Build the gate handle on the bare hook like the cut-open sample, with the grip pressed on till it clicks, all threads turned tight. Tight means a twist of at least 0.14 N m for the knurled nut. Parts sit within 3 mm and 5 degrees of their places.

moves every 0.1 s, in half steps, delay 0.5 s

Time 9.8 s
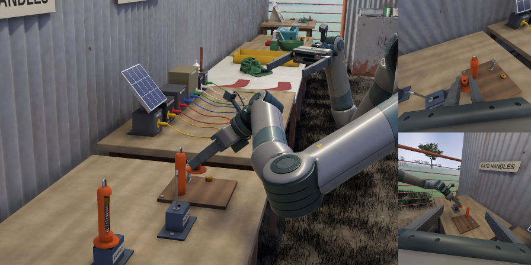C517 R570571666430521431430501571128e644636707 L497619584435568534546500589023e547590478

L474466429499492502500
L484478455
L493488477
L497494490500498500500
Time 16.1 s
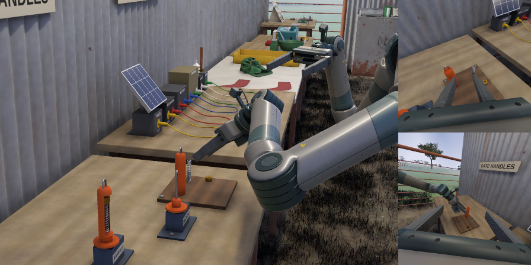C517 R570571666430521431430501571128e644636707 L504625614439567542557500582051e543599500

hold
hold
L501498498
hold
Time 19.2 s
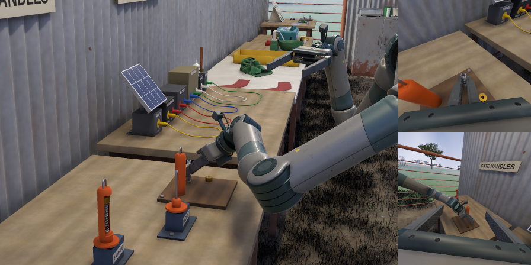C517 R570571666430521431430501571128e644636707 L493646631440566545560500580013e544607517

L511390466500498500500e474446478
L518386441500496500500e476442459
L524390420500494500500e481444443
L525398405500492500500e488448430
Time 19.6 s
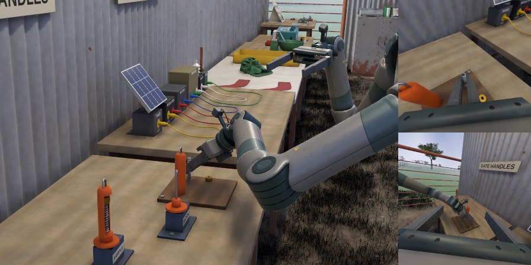C517 R570571666430521431430501571128e644636707 L493641631440566545560500580012e543605517

L522404396500490500500
L514416387500490500500
L505428378500488500500
L494444370500486500500
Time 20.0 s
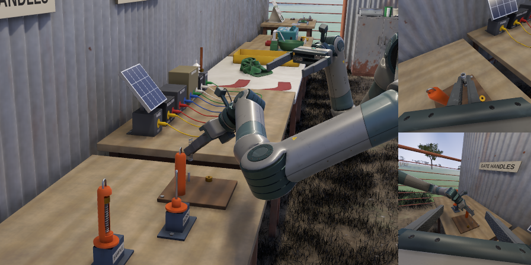C517 R570571666431521431430501571128e644636707 L495623624439566544559500581012e539596511

L482458365500486500500e526466391
L473470361500484500500e534468387
L469478360498484499500
L466482360498484499500
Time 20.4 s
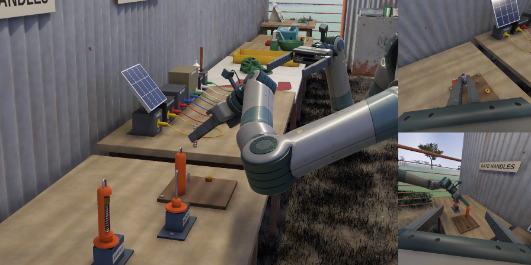C517 R570571666431521431430501571128e645636707 L498610609437566541555500584012e539590502

L466484360500484500500
L468488367500486500500
L471494377499486502500e555476409
L479506403499490502500
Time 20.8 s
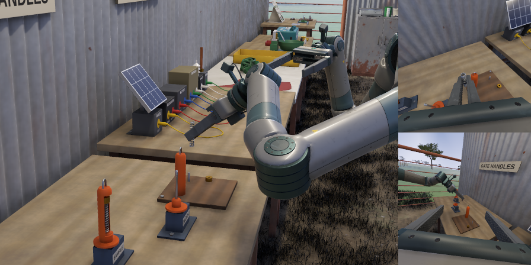C517 R570571666431521431430501571128e645636707 L495604588434566536548500588012e542585484

L486518436499492502500
L494522468
L499516489
hold
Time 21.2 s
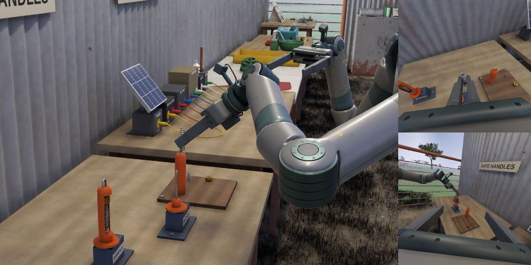C517 R570571666431521431430501571128e644636707 L489601565431566531540500591012e551581467

hold
hold
hold
hold
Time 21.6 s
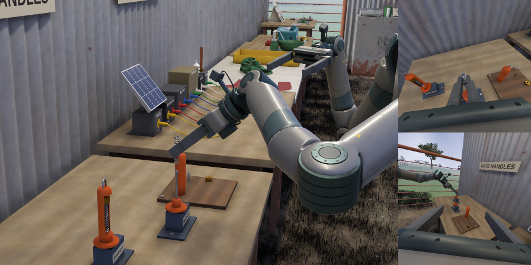C517 R570571666430521431430501571128e644636707 L487604555430566527537501593012e557579458

hold
L502498501
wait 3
L503504500
L503514500
L503524500
L503532500
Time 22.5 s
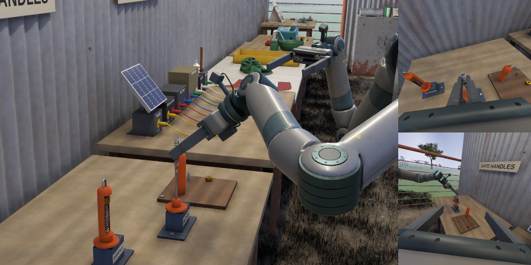C517 R570571666430521431430501571128e644636707 L487605555430566527536501593012e557580458

L503548500
L503568500
L503584500
L503586500
L503570500
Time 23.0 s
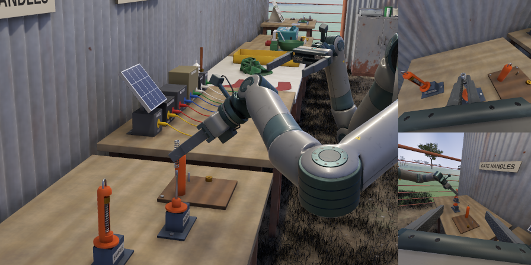C517 R570571666430521431430501571128e644636707 L487607555430566527536501593012e558582458

L503548500e510520500
L503524500
L503510500
L501502498501500498500
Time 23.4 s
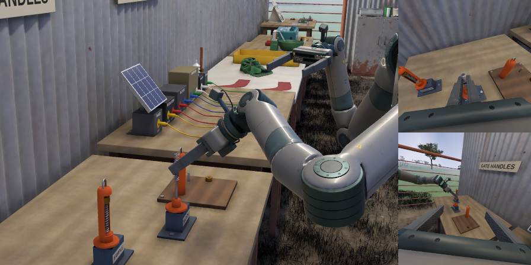C517 R570571666430521431430501571128e644636707 L487617555430566527536501593012e560586457

hold
hold
hold
L503498500500500500524
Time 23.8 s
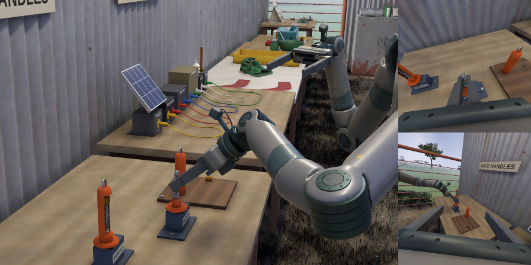C517 R570571666430521431430501571128e644636707 L487626555430566527537501593012e562591457

hold
hold
hold
L507496498
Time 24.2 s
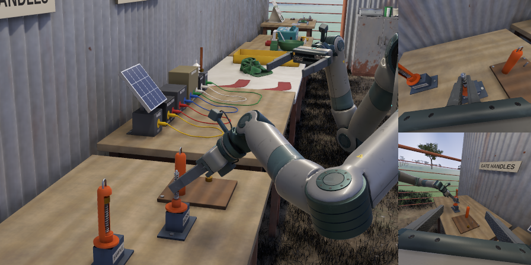C517 R570571666430521431430501571128e644636707 L487627555430566528537500593012e562591457

L515490494
L534476488
L557462481
L570458498499496494516
L568470537499488482500
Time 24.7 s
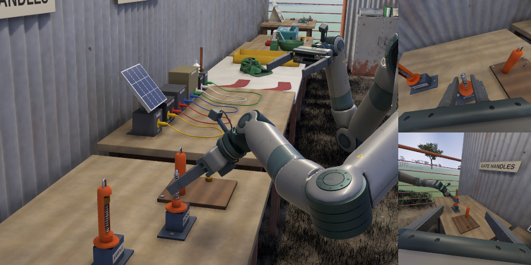C517 R570571666430521431430501571128e644636707 L487627555430566527537500593036e562591457

L552486580498482470500e413508610
L536504614496478462500e392514654
L525512628495476461500e393512675
L523514631495476461500
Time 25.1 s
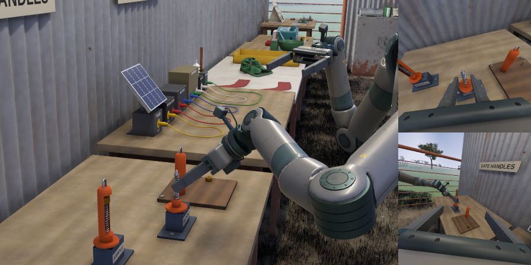C517 R570571666431521431430501571128e644636707 L491624554430566528537500593036e564589455

L526514631495476461500e418490676
L526512631496476459500e424458664
L526512631496476459500e433438656
L524512629496476459500e444428651
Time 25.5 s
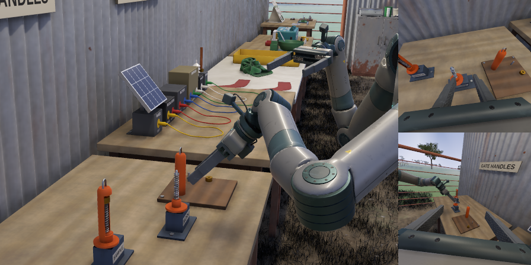C517 R570571666430521431430501571128e644636707 L500622565439577520527496596052e550591474

L524514629496476459500e460440651
L524512629498476460500e471440652
L524510629498476460500e487458651
L524510629498476460500e500472654
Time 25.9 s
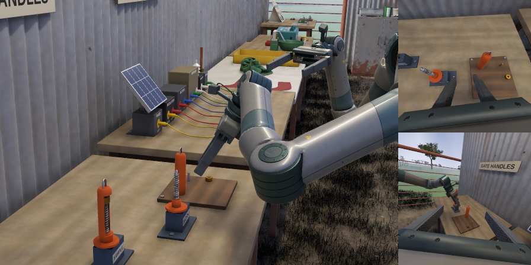C517 R570571666430521431430501571128e644636707 L504624587456589511512494599052e537586502

L523520621498478463500
L518538605499480469500
L512548573499486479500
L507550540
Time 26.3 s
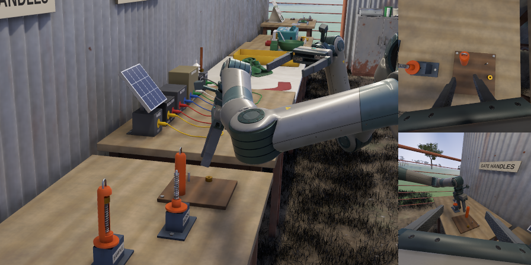C517 R570571666430521431430501571128e644636708 L507627606474596504499495600052e532579520

L502536514
hold
L501508498
hold
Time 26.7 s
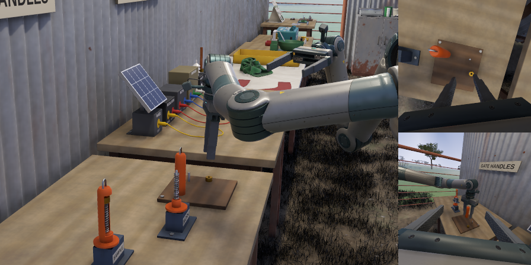C517 R570571666430521431430501571128e644636707 L510630626495600500485499599052e533575544

hold
hold
hold
hold
